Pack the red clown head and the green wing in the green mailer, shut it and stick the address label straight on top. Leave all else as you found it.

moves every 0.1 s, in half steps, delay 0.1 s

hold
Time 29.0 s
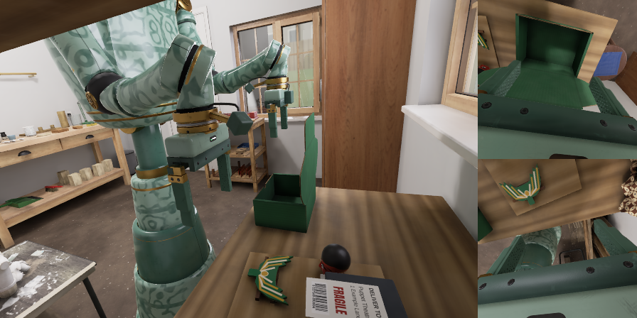C517 R485551341500600501459501409110e430500387 L530542433500600501541500591110e476498479

Re493502492
Re484506479
Re478506473
hold
L498498501
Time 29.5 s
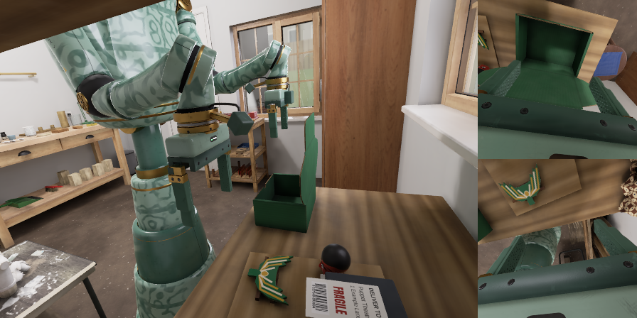C517 R485551341500600501459500409110e427501383 L531542433500600501541500591110e476498479

hold
hold
hold
B500501500
B499507502
B499517504
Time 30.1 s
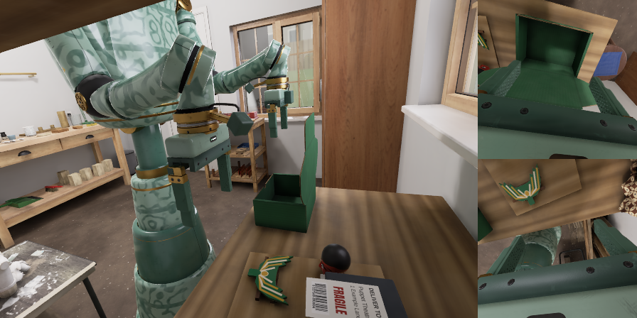C517 R485551341500600501459501409110e427501383 L530542433500600501541499591110e476498480

B498527506
B497535508
B496541510
B496544511
R498498501 B496544510
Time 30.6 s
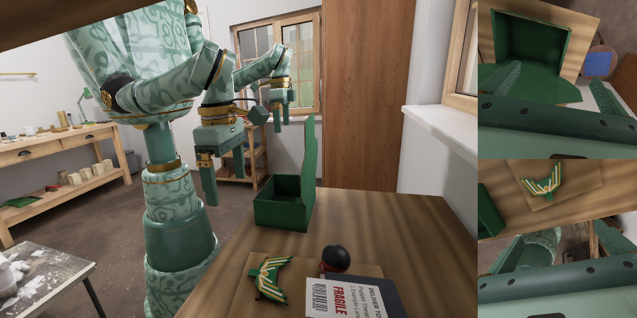C517 R493551358500600501461501408110e434501398 L536542451500600501539499592110e481498496

B497540509
B498534508
B498525506
B498515503
hold
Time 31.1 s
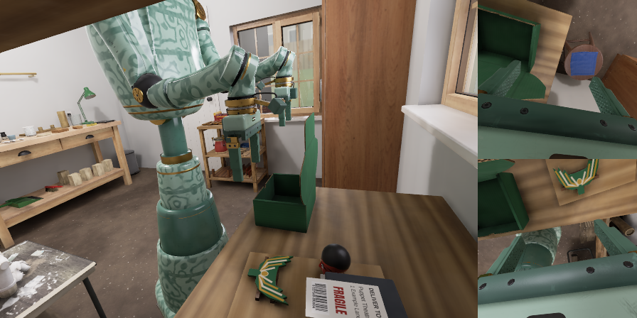C517 R503551379500600501464500407110e442501417 L543542474499600500536500593110e486498517

hold
hold
hold
hold
hold
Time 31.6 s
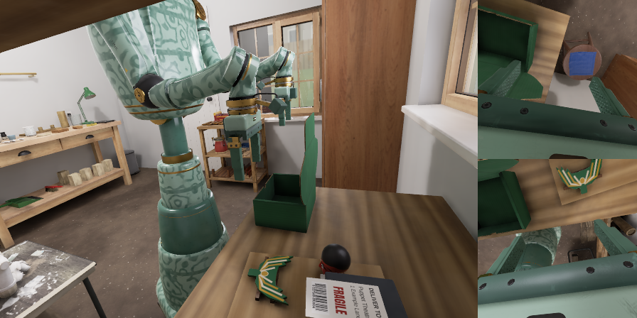C517 R503551380500600501465501406110e443501419 L543542475500600501535499594110e486498518

hold
hold
hold
hold
R500494487482482500500 L506494495492514493497
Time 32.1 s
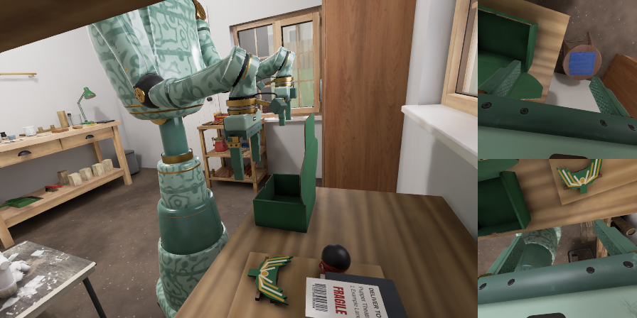C517 R503551380500600501465501406110e443501419 L543542475500600501535500594110e486498518

R504488471462464498500 L515488486486528485493
R505482464449452500500 L521484483483536479500
R506478462444446502497e457514503 L523480483484540475495
R510474460441442506500e453512494 L525478482483544468500
R511472462438442510500e451510490 L526478481484546466496
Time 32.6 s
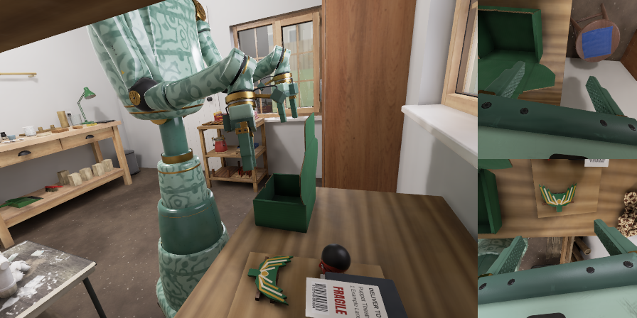C517 R504547373505594467498467406107e436503420 L547539472513598488558502581098e488499527

R512468465437446512500e453508485 L527478483487546464500
R513464467436448515500e454506478 L526478485488546461497
R515462471436450519500e456504472 L525478488489546459500
R515462475435450522497 L524476486491544458496
R514462478436452524500 L523474487495544456500
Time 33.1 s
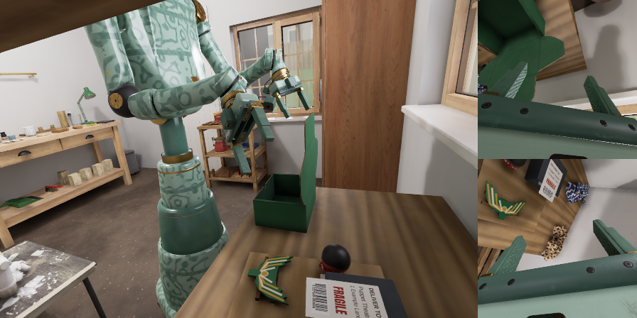C517 R508538363524563426546425452107e424505415 L555533467537587466585483549091e492498542

R516460482434456525500 L522474490496542455496
R515460486432460526500 L523476491498540454500
R515458490431462526500 L521476492500540453497
R515460495431464528500 L518474491500540453500
R515462499430466529497 L518474491500540453497
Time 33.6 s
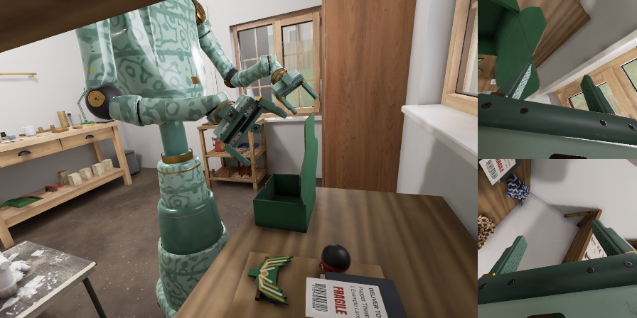C517 R512527359548518414570433525104e415503405 L561526464552567447583447514080e495494555

R516464501429468527500e485480445 L517474494502538453500
R515466504427470528500 L515474495503538450496
R514466507427472528500 L515474495503538450500
R514468511426472526500 L514474498504536452497
R512472512423474525500 L511474499504534452500
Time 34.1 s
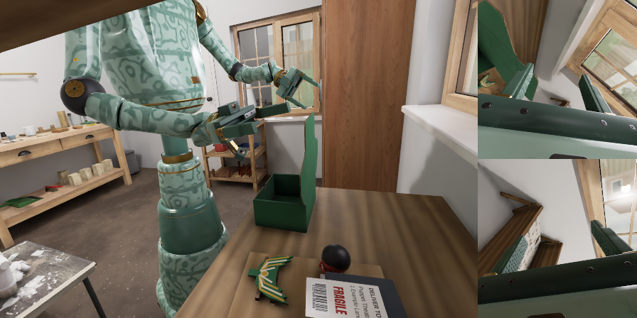C517 R517518359573482434565490575101e411499391 L566519462554544428550415486073e501487564

R511476515423476524497 L510476498503534450497
R510480517424478521500 L508476498503536450500
R508484516424478521500 L507474501503536450496
R508484516421478520500 L507474501503534450500
R506488517422478517500 L505476502503534450497
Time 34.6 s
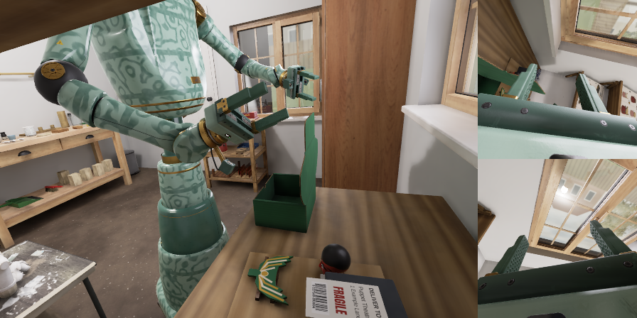C517 R520512364590466474542559569098e410491378 L568512461543523413498404473063e509478569

R504492518423478515500 L505476502501534451500
R501496517421476515497 L504474505500534449496
R501498517420474514500 L504474505500534449500
R501500515421474511500 L503476507498534450496
R497502512423472510500 L502476510497534451500
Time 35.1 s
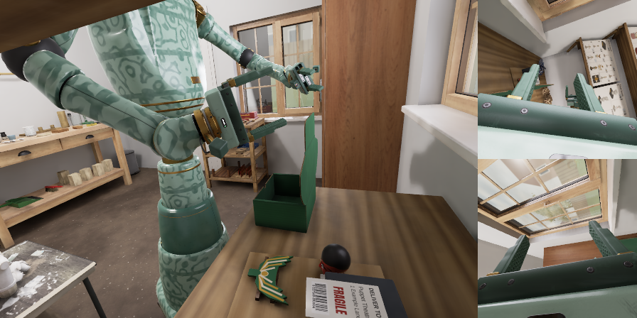C517 R521510368596477519520597512095e411479366 L570505462521509403445419480056e515473567

R494506512423470510500 L503474512497534451496
R493508508423470510500 L503472512494534450500
R491508504424468507497 L504470514492534451495
R490510502424464507500 L506468517490534451500
R489512501425462509496 L507468519489534454495
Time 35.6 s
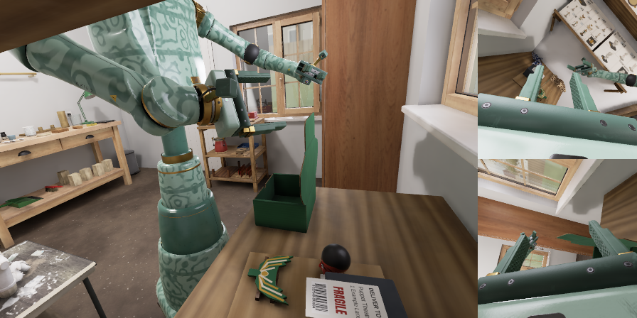C517 R519513371586512549519583447095e413465355 L571498465492503400411454506043e521469559

R487512495427460510500 L508466521488532457500
R485512492430456511500 L509466520486528460497
R482512486431454513500 L509470518486524467500
R482510484431454513500 L507474514488518475500
R480510481432452515500 L503482507494510487500
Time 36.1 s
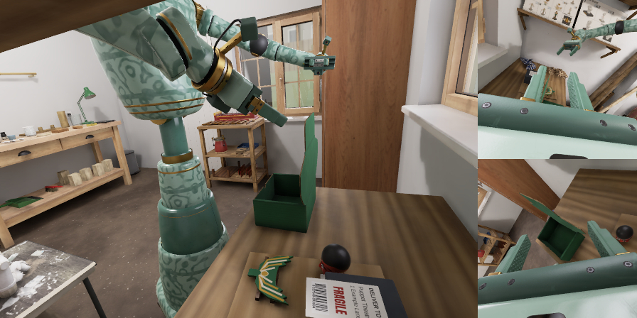C517 R516517369561557555543535417091e419450349 L573491471465501406407494535035e529462542

R477508480435448518497 L498492501498504496500
R478504477437446521500
R478502473439446525500
R479498470442446527500
R479496470448446529500
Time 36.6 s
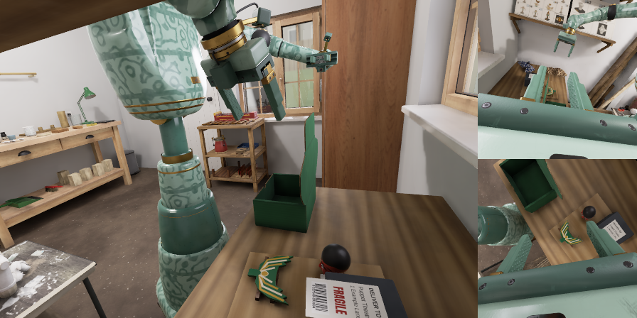C517 R510519362527591530578498438088e428440348 L573488472461500408408500539035e530460536

R481494474456452528500
R486492480465464523497
R491494491481480516497
R497498499
hold
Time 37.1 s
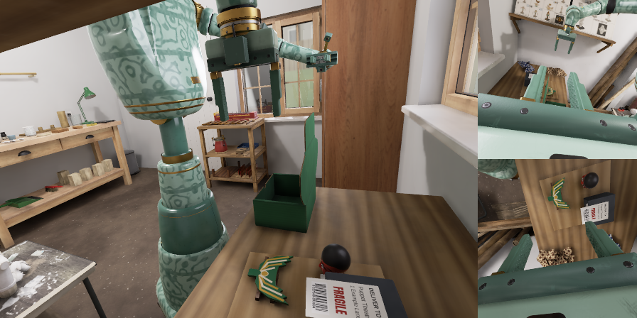C517 R506518355501600500596499472085e438434349 L574488472461500408408500539035e530460536

R499500503500500500500
hold
R499498503
hold
hold
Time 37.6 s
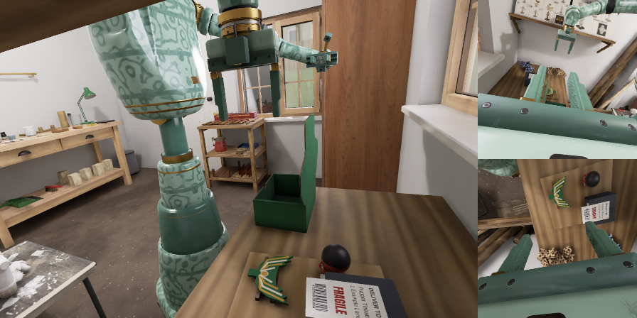C517 R506518355500600500596500473085e439434350 L573488472461500408408500539035e530460536

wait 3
R499500503
hold
hold
R498498501
hold
hold
R498504501 L500504500e498504501
R498512501e500512500 L500512500e501512502
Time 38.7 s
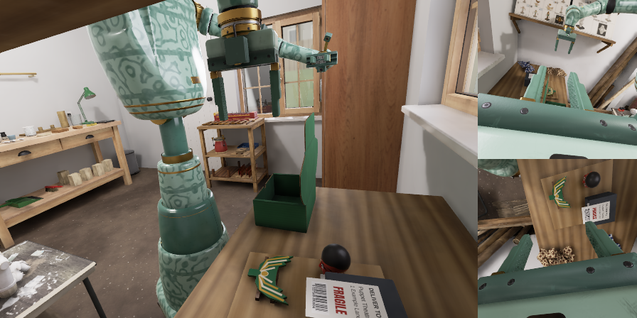C517 R505518356500600500596500473085e439434349 L573488472461500408408500539035e530460536

R500520500e500524500 L500520500e500522504
R500528500e497536499 L500528500e499532507
R498536501e497546499 L499536503e500540509
R498542501e497550499 L499542503e502544504
R500550500e499554498 L500548500e501546493
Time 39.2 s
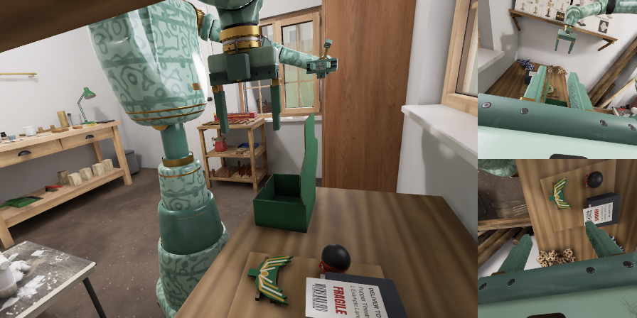C517 R505524356500600500596500473085e438442349 L573495472461500408408500539035e530467538

R500550500e500554500 L499550498e501546493
R499544498e499548498 L500544500e501544506
R500540500e499546498 L498542501e501546511
R499538503e499546498 L498538501e502544513
R498538501e499544498 L500540500e502544510
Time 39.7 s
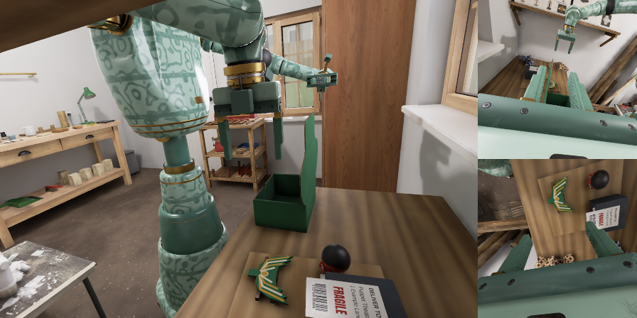C517 R505538355500600500596500473085e438456349 L573508472461500408408500539035e530480538

R498542501e499546498 L500540500e502546510
R500540500e501546497 L500540500e502546514
R500540500e501546497 L501540502e502546514
R498538501e500546496 L499538503e502546514
R498538501e500544496 L498538501e501544515
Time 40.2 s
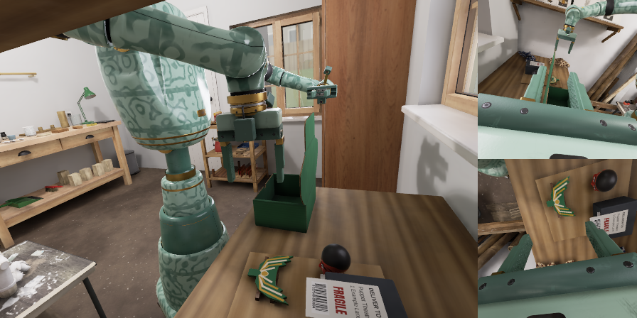C517 R505549356500600500596500473085e438468348 L574520472461500408408500539035e531492541

R500536500e501542497 L498536501e502544514
R498538501e501542497 L500538500e502544513
R498540501e501544497 L500540500499500503500e502546510
R500542500e501548497 L498542501e502548510
R500540500e501546497 L498540501500500500500e502546513
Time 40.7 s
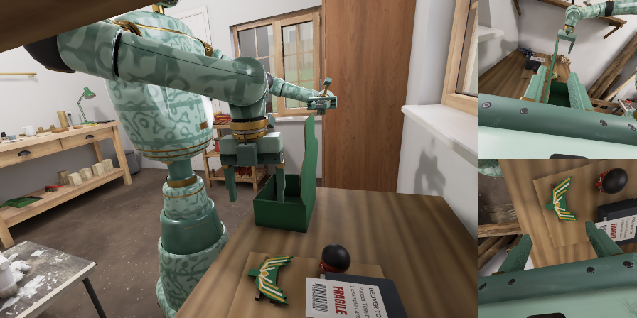C517 R505560356500600500596500473085e437480347 L574531472461500408408499539035e531505545

R498536501e500542496 L500536500e502544514
R498540501e500546496 L500540500e503548512
R500542500e502548495 L500542500e502550513
R500542500e503548496 L498542501e502550513
R500538500e500546496 L498540501e502546513
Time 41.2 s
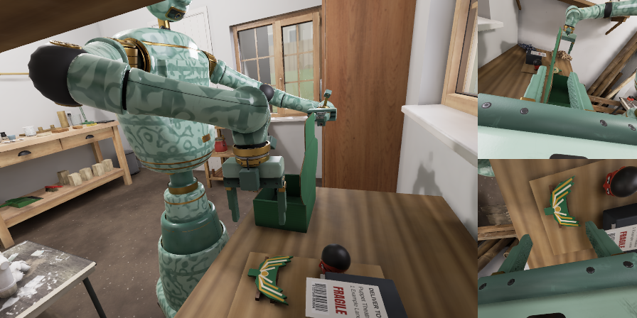C517 R505571356500600500596500473085e437493346 L574542471461500408408499539035e532518548

R498538501e500546496 L498538501e503546512
R498540501e500546496 L498538501e503546512
R498540501e500546496 L500538500e503546512
R500538500e500546496 L500536500e502548513
R500534500e500546496 L498534501e502548514
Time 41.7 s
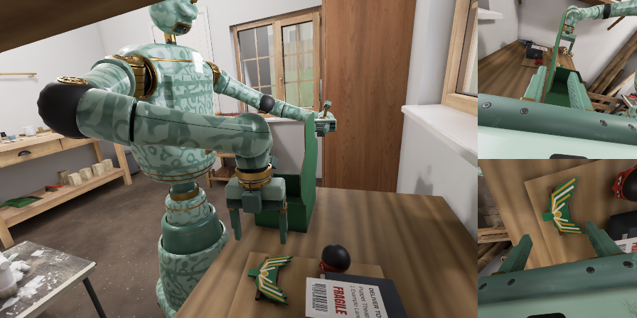C517 R505583356500600500596500473085e437505344 L574553471461500408408499539035e533531551

R499528498e497542495 L498528501e501546517
R498520501e497534495 L498520501e502536514
R498510501e499522498 L498510501e499522507
Re498510501 L498502501499500498500
hold
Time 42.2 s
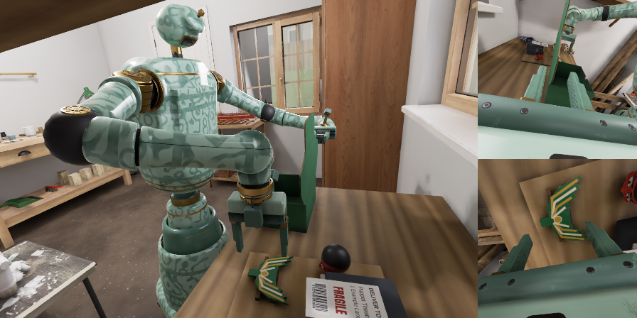C517 R506589356500600500596500473085e436515343 L574560472461500408408499539035e533541555

hold
hold
hold
R499522503
R498544505500498500500
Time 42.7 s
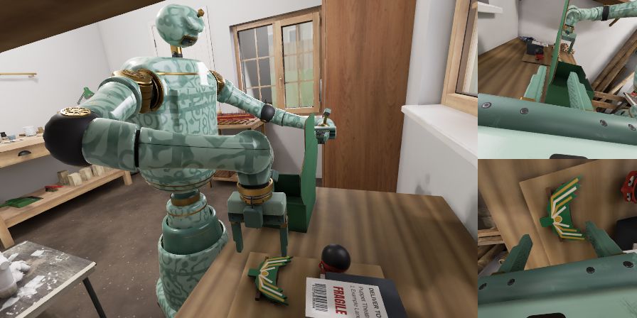C517 R505589355500600500596500473085e436516343 L574560472461500408408500539035e533541555

R498558505
R497560504498498501500
R497552504
R499540503
R498522501
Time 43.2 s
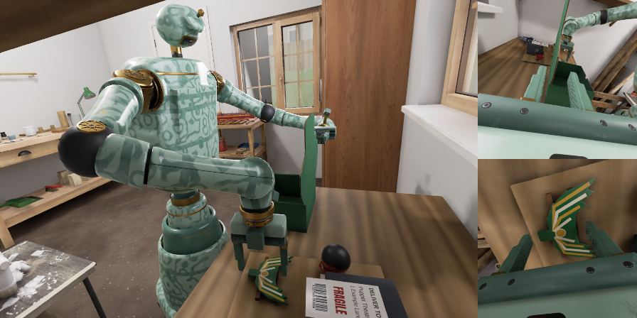C517 R505604357499600500597501474085e439522345 L573560472461500408408500539035e533541555

hold
hold
R500498500500500500460
R500500500500500500460
R500500500500500500460
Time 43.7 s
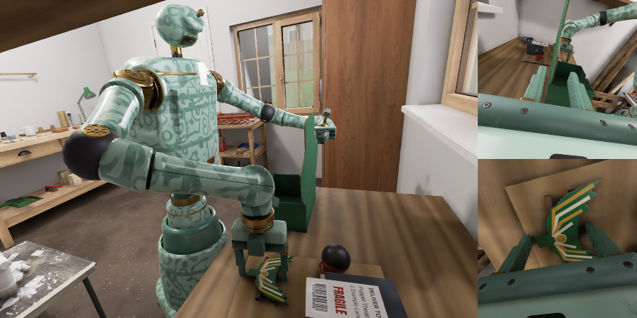C517 R505606357500600500597500474070e439523346 L573560472461500408408500539035e533541555

R496500502500500500460
R496498502500500500490 L498498501
R496498502500500500490
R496500502500500500490
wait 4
R495468504
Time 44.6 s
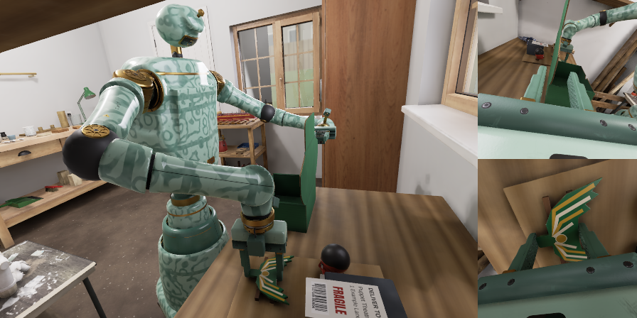C517 R505607357500600499597500474063e439523346 L574560472461500408408500539035e533541555

R494436510501504502500
R491414524502510499500
R490410540502514499500
R499418558500516500500
R511434574501514502500
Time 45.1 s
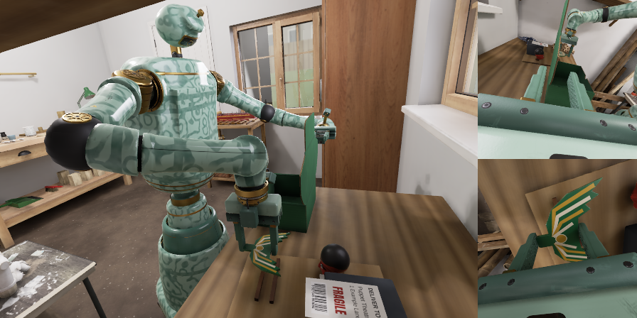C517 R503590362501600500595499468063e435517343 L573560472461500408408500539035e533541555

R525458590501508502500
R536478598500504500500
R538492599e579514522
R540498598
R542500597
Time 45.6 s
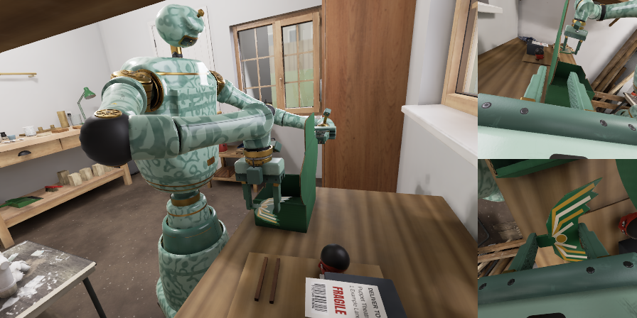C517 R510580386500600499592500461063e450518346 L573560472461500408408500539035e533542555

R542500597
R542504597
R542510597
R543514595
R542516589
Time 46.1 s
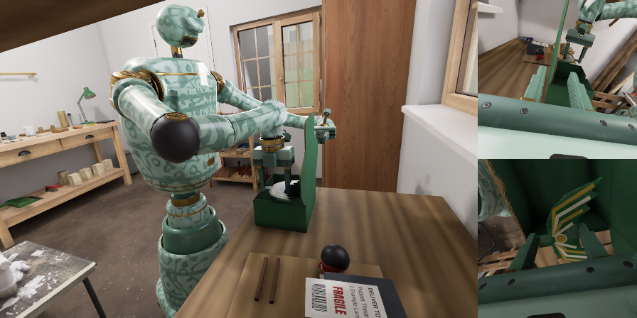C517 R522581413499600499592500461063e473524360 L573560472461500408408500539035e533542555

R534516572
R525512552
R513506527
hold
hold
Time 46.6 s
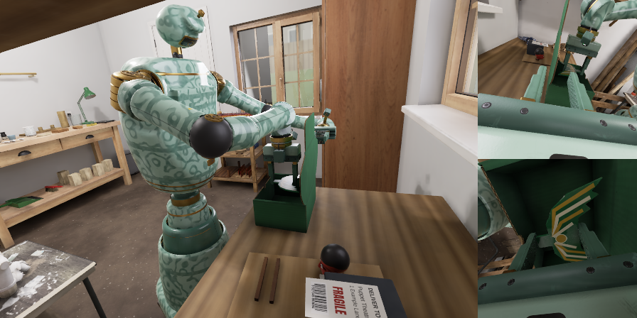C517 R530585430500600499592500461063e485527374 L574560472461500408408500539035e533542555

hold
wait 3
R499498498
hold
hold
R500522500
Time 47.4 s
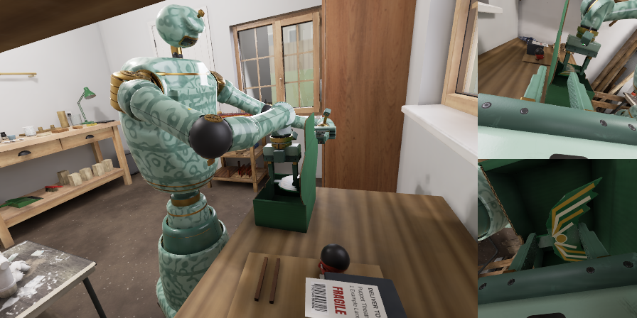C517 R530585430500600500592500461063e485527373 L573560472461500408408500539035e533542555

R499548498500502500500
R497566499e491530509
R497574499e494524510
R498572501e493524512
R500562500
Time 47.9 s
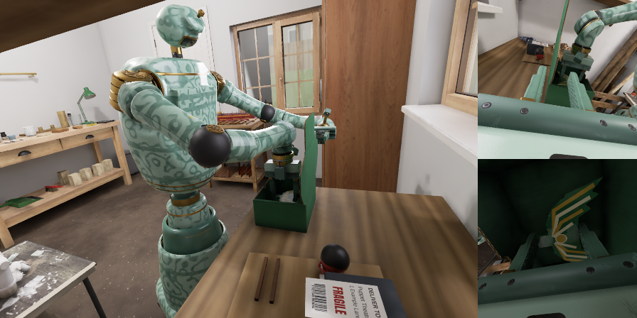C517 R530600429499600500592500460063e483533375 L573560472461500408408500539035e533542555

R499546498
R497530499
R498514501
hold
hold
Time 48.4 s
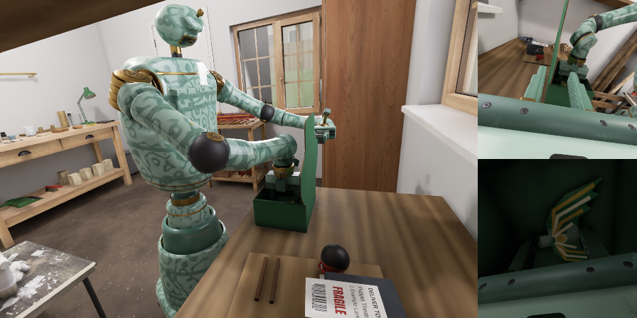C517 R530608429499600500592501460063e482537378 L573560472461500408408500539035e533541555

R498506501
R498500501499500498512
hold
hold
hold
R498496501
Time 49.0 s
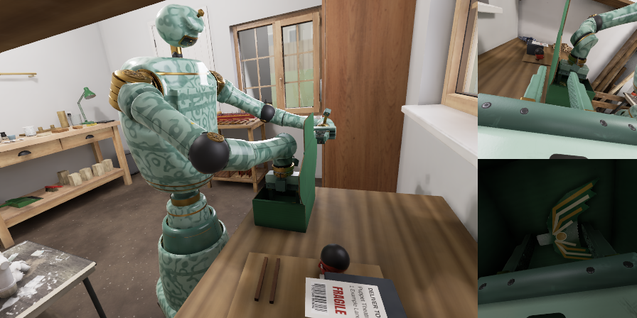C517 R530608429500600500592500460074e482537378 L573560472461500408408500539035e533541555

R498470501
R500438500
R500410500
R496396497
R487396482
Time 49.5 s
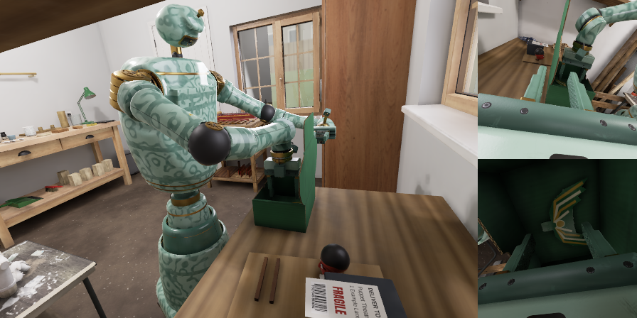C517 R530593429500600500592500460075e483531374 L573560472461500408408500539035e533541555

R474410459
R456442430
R444476409501500502503
R441492400504500500500
R444496396508500498500
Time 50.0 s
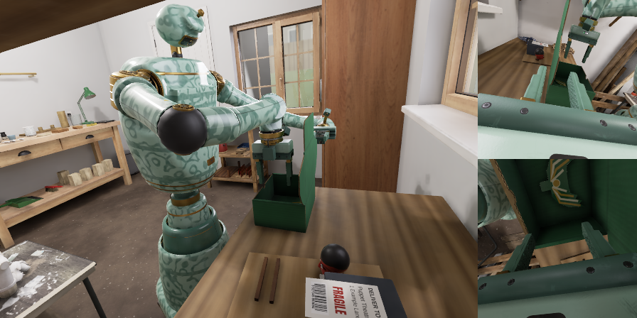C517 R520577412501600501592500460078e474520360 L573560472461500408408500539035e533541555

R447498397512498497500
R449498398515498495500
R453498396517498494500
R461500395517496494500
R481502394519496493500
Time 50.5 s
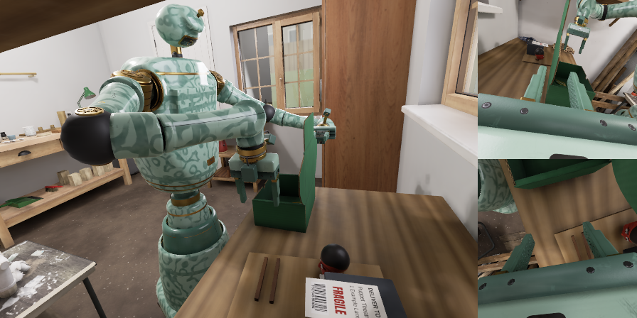C517 R507577384506599514592500462078e442516344 L573560472461500408408500539035e533541555

R503502394521498492500
R539504406521498492500
R571506422520498491500
R593508440518498491500
R602510454516498492500
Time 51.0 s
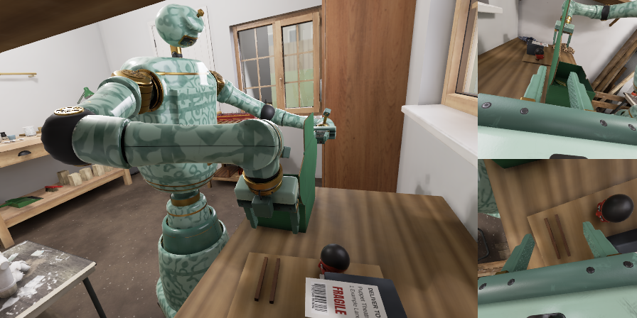C517 R516578358512593534593501464078e436515343 L573560472461500408408500539035e533541555

R601514461513498494500
R595516466509498496503
R574518474505498496500
R553518481501500497500
R529512491
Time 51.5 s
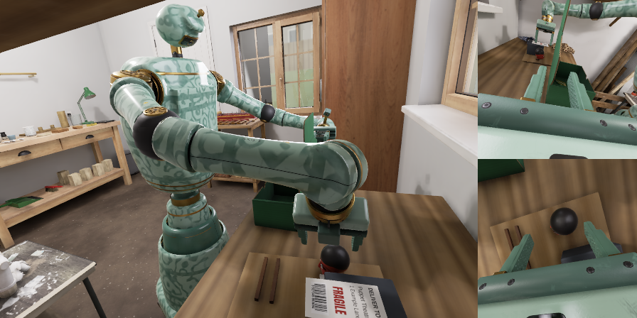C517 R540583348516588545594500466081e465519354 L574560472461500408408500539035e533541555

hold
hold
hold
hold
hold
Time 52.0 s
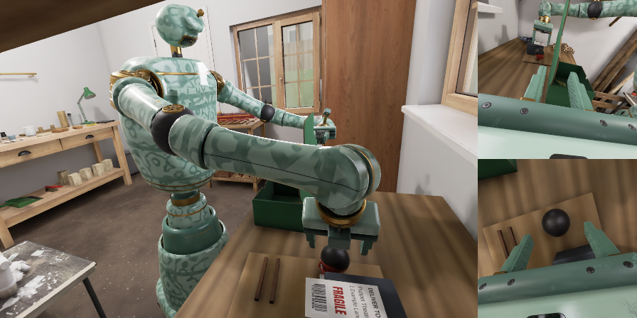C517 R542584348516588544594500466081e472520358 L573560472461500408408500539035e533541555

hold
R502528513
R504556527500498500500
R507562530
R508550525
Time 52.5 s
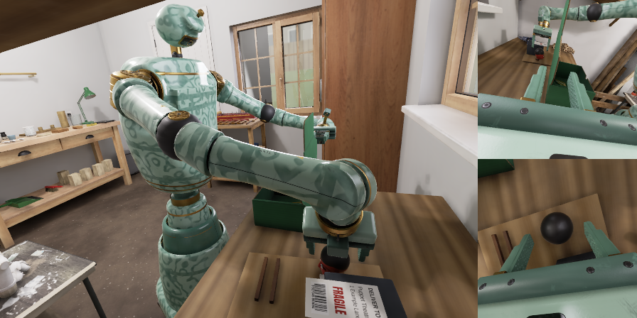C517 R543592351515588544594500467081e473523360 L573560472461500408408500539035e533541555

R505528515
hold
hold
R498498501500500500470
hold
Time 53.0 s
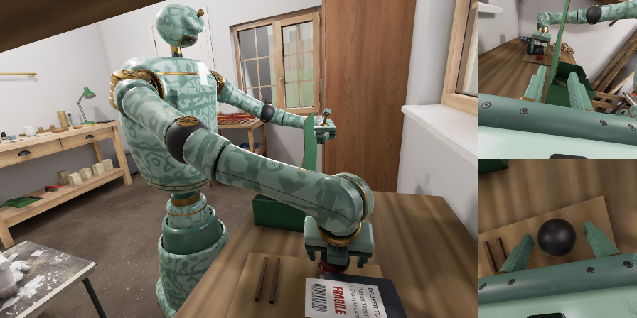C517 R544597354516588544594500467081e475526363 L573560472461500408408500539035e533541555

hold
R499500498
hold
hold
hold
R496470502
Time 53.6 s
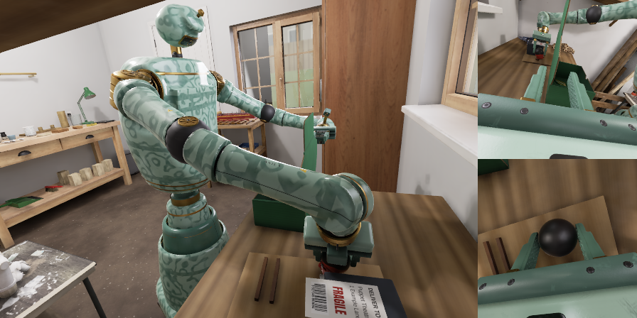C517 R544597354516588545594500467056e475526363 L573560472461500408408500539035e533541555

R486444504498500501500
R460438514494502501500
R437446526492502502500
R419454534489500505500
R404462539488502508500
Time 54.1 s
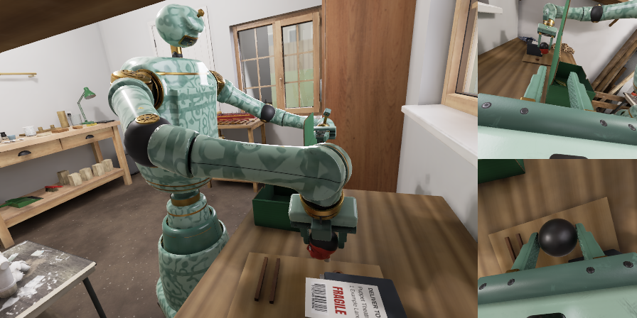C517 R536585357515590540594499466056e458522351 L573560472461500408408500539035e533541555

R395468545486502509500
R396470552484502508500
R411470564482502509500
R430472582481502511500
R464476597479502512500e524490500
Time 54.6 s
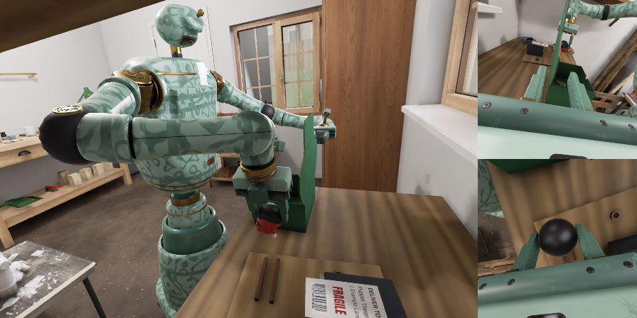C517 R510576370510596524593499463056e434514343 L573560472461500408408500539035e533541555

R499480605480502509500e573500510
R525484608482502509500
R540488607484502508500
R550496605486502504500
R555504602490502502500
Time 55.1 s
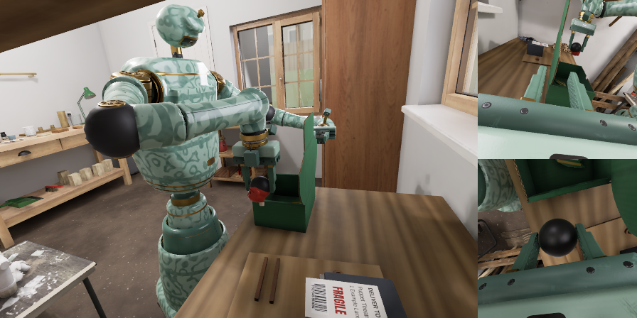C517 R511571397502600506592501461056e454515347 L573560472461500408408500539035e533542555

R556510595494500501500
R557516588496500502500
R551518571
R538516553
R522510532
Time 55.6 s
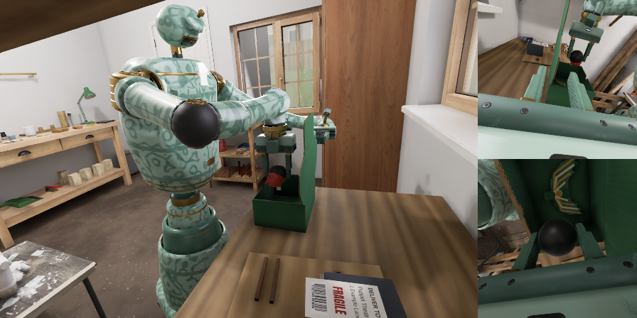C517 R526575422499600499592501461056e481519365 L574560472461500408408500539035e533542555

R509504514
hold
R499498498
R499498498
hold
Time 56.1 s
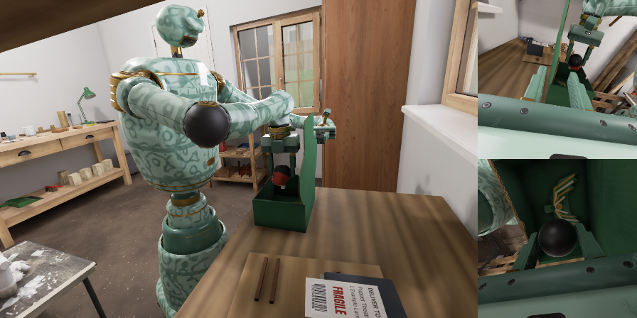C517 R529576426500600500592500461056e484520369 L573560472461500408408500539035e533542555

R500504500
R500520500
R499538498
R499548498
R498554501
